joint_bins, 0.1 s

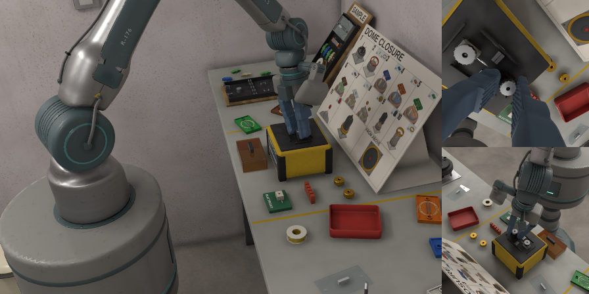R joints -13 35 106 -18 41 -168, 562 71 117, 4 -20 -98, 26 -94 20, 21. Torso joints 252. Camera 40 -938 806, 24 81 -53, 93 -35 -10

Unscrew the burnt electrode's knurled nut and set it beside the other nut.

128 128 128 128 128 128 95 128
